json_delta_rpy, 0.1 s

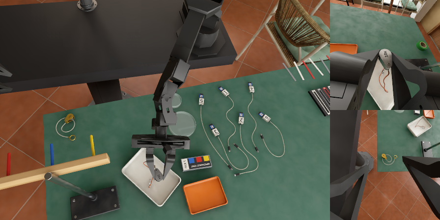R 321 -193 227, 9 62 -78, 93 23 29, 66. L 620 161 139, 81 -18 -56, -21 -98 1, 21. Camera 721 107 735, -43 17 -89, 21 97 8

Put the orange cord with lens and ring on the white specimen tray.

{"left": {"position": {"x": 1.2, "y": 3.5, "z": -21.1}, "rotation": {"roll": 0.6, "pitch": 1.6, "yaw": -0.2}, "grip": 0.17}}
